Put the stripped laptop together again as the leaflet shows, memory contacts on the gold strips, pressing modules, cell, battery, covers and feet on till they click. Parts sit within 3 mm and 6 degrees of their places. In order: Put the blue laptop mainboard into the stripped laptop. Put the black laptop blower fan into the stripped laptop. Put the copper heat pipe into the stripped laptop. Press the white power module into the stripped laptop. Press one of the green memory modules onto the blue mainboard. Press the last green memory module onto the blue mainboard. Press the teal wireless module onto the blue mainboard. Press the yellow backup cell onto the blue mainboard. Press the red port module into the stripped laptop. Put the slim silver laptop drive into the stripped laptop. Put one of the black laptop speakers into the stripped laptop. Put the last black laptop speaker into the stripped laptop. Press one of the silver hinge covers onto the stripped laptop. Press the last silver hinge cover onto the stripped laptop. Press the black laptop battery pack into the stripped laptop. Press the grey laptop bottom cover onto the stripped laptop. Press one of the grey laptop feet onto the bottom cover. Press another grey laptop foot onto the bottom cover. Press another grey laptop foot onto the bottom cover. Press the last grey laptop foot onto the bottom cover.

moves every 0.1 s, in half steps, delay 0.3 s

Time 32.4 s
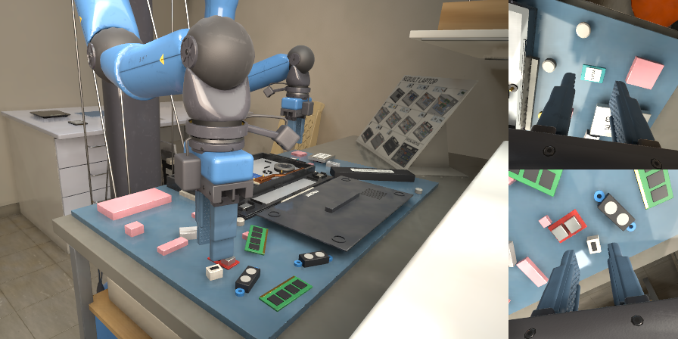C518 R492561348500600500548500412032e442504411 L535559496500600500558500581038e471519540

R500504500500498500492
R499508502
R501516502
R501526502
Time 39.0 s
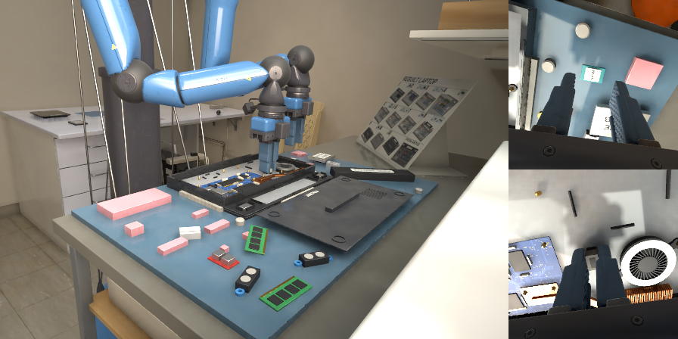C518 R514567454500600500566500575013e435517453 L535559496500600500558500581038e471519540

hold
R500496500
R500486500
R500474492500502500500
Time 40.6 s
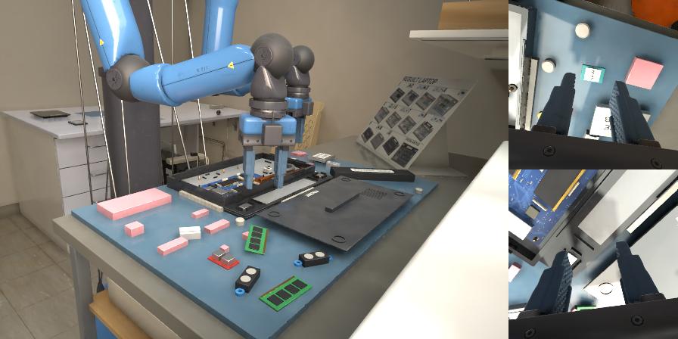C518 R509559401500600501599500515048e438515439 L535559496500600500558500581038e471519540

R495498448498520499500
R498498479498510499500
hold
hold
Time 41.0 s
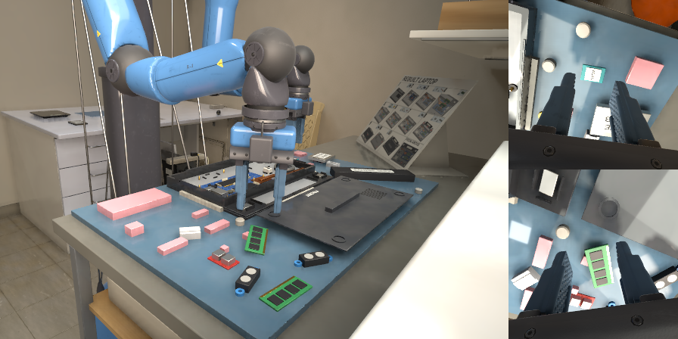C518 R507559378500600501599500485048e443510427 L535559496500600500558500581038e471519540

R500500500
hold
hold
hold
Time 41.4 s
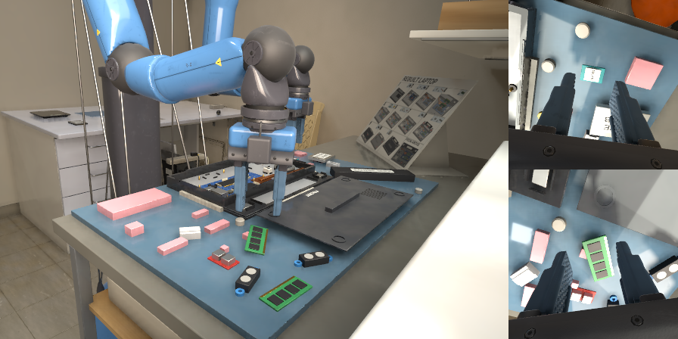C518 R506559377500600500598500482048e444510426 L535559496500600500558500581038e471519540

R500502500501498502492
R502506499505494506500
R504518499511494512500
R502528499516494517500
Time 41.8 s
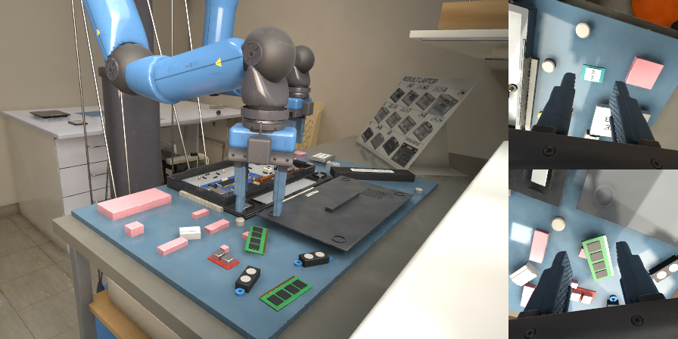C518 R506560376500600500598500483048e444510426 L535559496500600500558500581038e471519540

R501530498518496518500
R501528498514498517500
R500520500507500511500
R499508502
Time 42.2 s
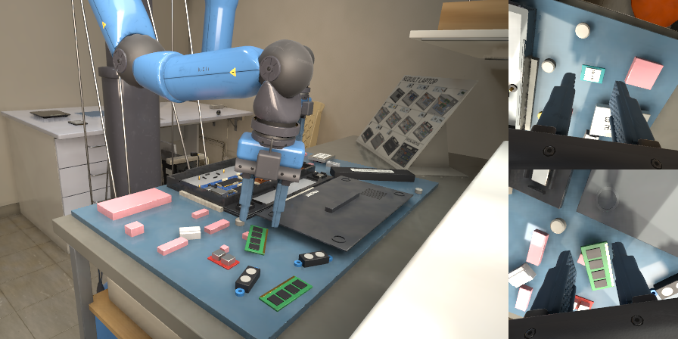C518 R507564376489599509599512488040e449506422 L535559496500600500558500581038e471519540

R499502502500500500500
hold
hold
hold
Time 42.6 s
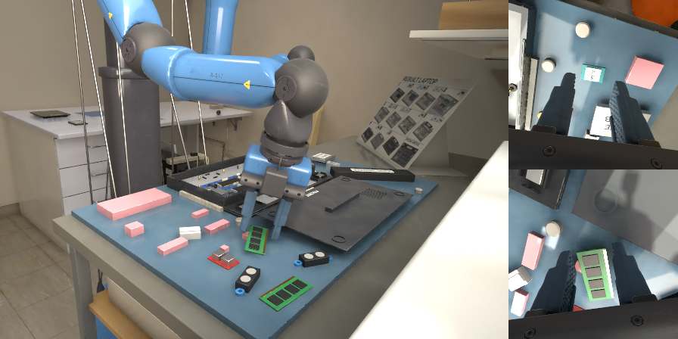C518 R507568376483598514598519489040e455501417 L535559496500600500558500581038e471519540

R500500500500500500460
hold
hold
hold
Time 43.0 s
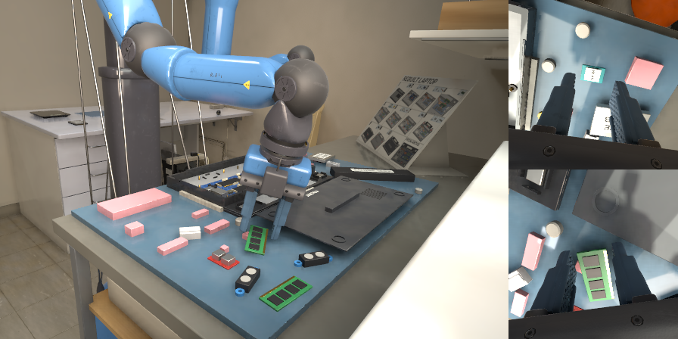C518 R507568376483598514598519489040e455501417 L535559496500600500558500581038e471519540

hold
hold
R501498498
R501494498497500495500
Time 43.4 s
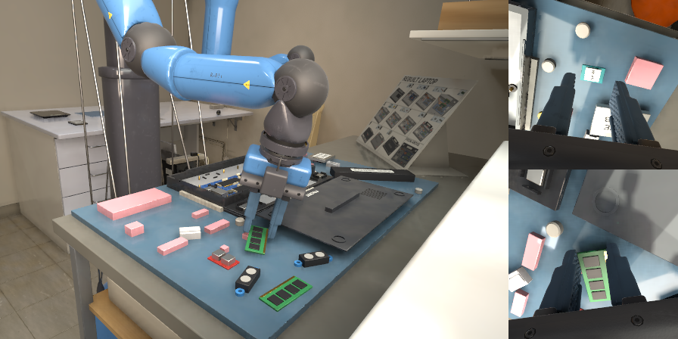C518 R507568376483598514598519489029e455501417 L535559496500600500558500581038e471519540

R502488499492500491500
R502478499486500483500
R504468499482500478500
R502472515485504481500
R501484538491512489500
